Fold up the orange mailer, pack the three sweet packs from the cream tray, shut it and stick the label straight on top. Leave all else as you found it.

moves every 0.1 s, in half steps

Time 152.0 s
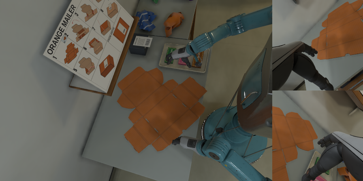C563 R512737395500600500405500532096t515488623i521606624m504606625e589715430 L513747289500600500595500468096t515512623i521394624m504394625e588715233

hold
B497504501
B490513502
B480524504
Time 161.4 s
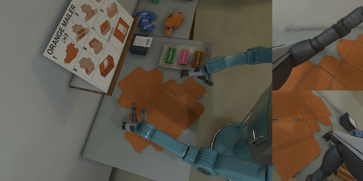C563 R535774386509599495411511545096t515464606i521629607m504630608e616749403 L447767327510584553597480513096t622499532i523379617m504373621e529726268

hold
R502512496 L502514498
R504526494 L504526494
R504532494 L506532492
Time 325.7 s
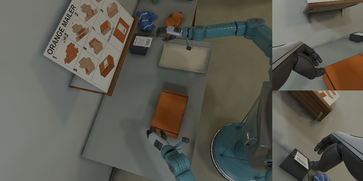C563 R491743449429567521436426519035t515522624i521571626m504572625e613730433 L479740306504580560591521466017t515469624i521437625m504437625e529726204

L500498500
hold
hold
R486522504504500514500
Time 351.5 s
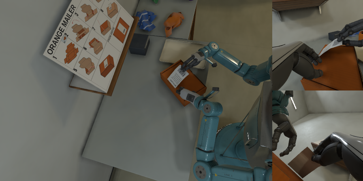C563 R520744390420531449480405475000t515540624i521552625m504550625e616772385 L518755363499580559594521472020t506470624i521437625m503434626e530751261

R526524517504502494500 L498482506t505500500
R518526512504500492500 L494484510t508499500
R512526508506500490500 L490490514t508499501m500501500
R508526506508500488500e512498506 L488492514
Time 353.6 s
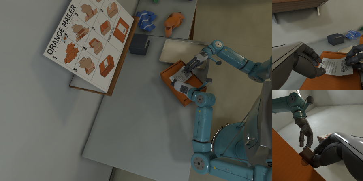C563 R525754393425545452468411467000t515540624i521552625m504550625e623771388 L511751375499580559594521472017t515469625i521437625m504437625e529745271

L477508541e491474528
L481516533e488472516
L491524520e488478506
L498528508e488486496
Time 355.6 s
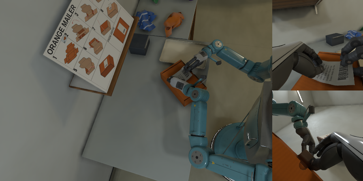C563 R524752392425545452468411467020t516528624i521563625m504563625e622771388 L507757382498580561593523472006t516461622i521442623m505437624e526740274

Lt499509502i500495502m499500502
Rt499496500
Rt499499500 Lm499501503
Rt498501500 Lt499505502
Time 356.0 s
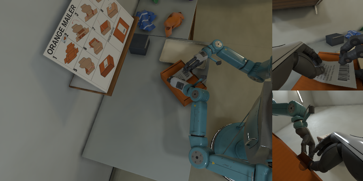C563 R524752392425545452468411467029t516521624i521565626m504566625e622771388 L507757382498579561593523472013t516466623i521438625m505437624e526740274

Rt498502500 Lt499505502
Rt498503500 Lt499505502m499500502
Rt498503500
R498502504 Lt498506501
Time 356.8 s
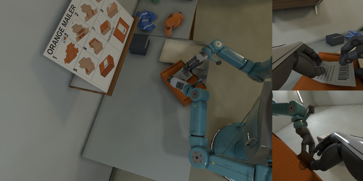C563 R524752392425545452468411467024t515527624i521565626m504566625e622771389 L507757382498579561593523472015t516467624i521438625m504438625e526739274

hold
R504500506t498500501 Lt497508501
R514500512 Lm499499501
R524500517t500501500
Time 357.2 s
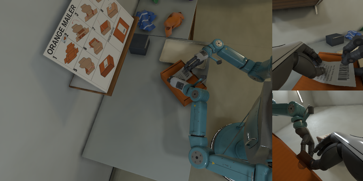C563 R525752394425545452468411467024t514527625i521565626m504566625e623770389 L507757382498579561593523472015t516468624i521438625m504438625e526739274

R529498519
R526496515 Lt496508501
hold
Lt496509501m499498502
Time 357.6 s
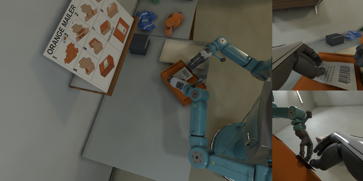C563 R530751396425545452468411467022t515528624i521565626m504566625e627770390 L507757382498579561593523472016t516468624i521438625m504438625e526739274

R498502502
hold
R502492510t500495500i500505500m500505500 L502514498
R507476526t500489500i500511500m500511500 L502496500
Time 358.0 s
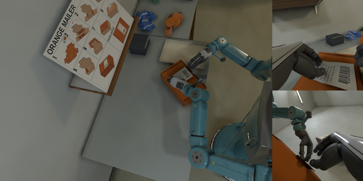C563 R530750397425545452468411467024t515527624i521566626m504567625e627770391 L507756382498580561593523472018t516470624i521438625m504437626e526739274

R511462538 L508480504t496507502e494482510
R515458542 L522470513e490470516
R517460544500504500500 L537474521t501497500m501501499e489462526
R517462552500510500500 L549486529t503493499m501501498e493458532
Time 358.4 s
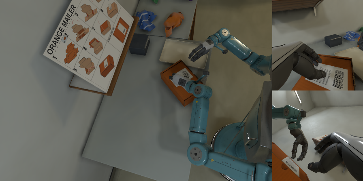C563 R533742406424545453467411468044t515518624i521576626m504576625e627767398 L512752384499580560594522472024t512476626i521438625m503436627e524734278

R516466558500514500500 L547500529e499464532
R516468560500516500500 L537516523t502496499e501474524
R516472562500518500500 L522528513e502486514
R516472562500520500500 L508528504e500492504
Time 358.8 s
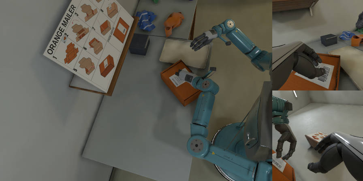C563 R536736417420545461464411471044t515517624i521576626m504576625e628763403 L519754389499580560594522472018t515470625i521438625m504437625e524728283

R518470563500520500500 L502526500
R518470563500518500500e504488518 L500524500
R513478548500514500500 L500520500
R505490524 L500520500
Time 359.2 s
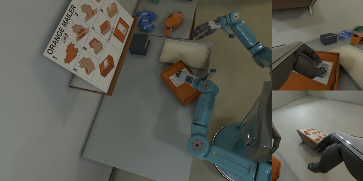C563 R540729432415545472460411476044t515517624i521576626m504576625e630761406 L520757390499580560593522473016t517468624i521438625m504437624e524729283

Lt498502501m500501501
R498502502 Lt497502501
hold
L498504500t496510500i500493500m499494501
L498478496t496518500i500488500m499487501e490482500
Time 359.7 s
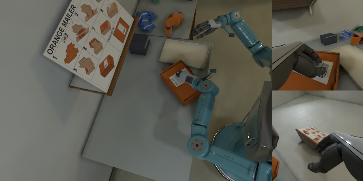C563 R540729433415545473460411477044t515517624i521576626m504576625e630761407 L520757389499580560593522472017t517468624i521436625m505436625e524729283

L492452482t496523499i500487500m499483501e478472485
L483440458t499513500m500491500e465460463
L472450431t501502500m500498500e458464437
L462464413t502496501e458476415
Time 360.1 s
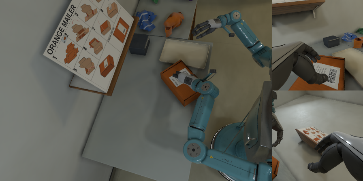C563 R540728433415545473460411477044t515517624i521576626m504576625e630761407 L516747381499580560594522472050t514487624i521423625m504422626e518722276

L459472401t501496500e465486401
L459474399e471486395
L459476399e479484393
L459476399e487482390
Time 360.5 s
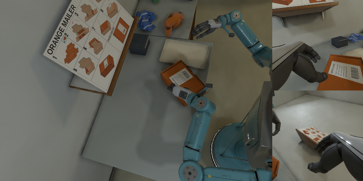C563 R540729433415545473460411477044t515517624i521576626m504576625e630761407 L508741360499580560594522472045t515483624i521423625m504423626e512719254

L459476399e495480388
L459474399e505478388
L468480421e508480412
L483490462
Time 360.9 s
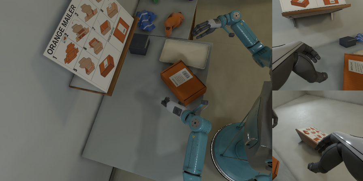C563 R540728433415545473460411477044t515517624i521576626m504576625e630760407 L500736339499580560594522472045t515483624i521423625m504423626e512714232

hold
hold
hold
hold
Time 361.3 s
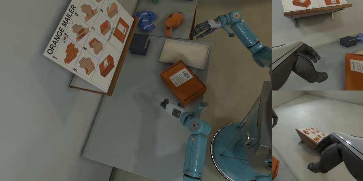C563 R540729433415545473460411477044t515517624i521576626m504576625e630760407 L499736338499580560594522472045t515483624i521423625m504423626e512714231

hold
hold
hold
hold
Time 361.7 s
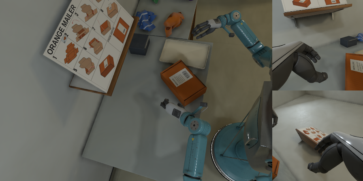C563 R540729433415545473460411477044t515517624i521576626m504576625e630760407 L499736338499580560594522472045t515483624i521423625m504423626e512714231

hold
hold
hold
hold
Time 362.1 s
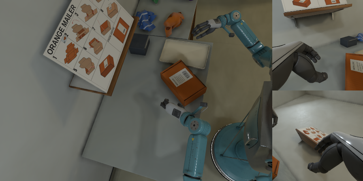C563 R540729433415545473460411477044t515517624i521576626m504576625e630760407 L499736338499580560594522472045t515483624i521423625m504423626e512714231

done
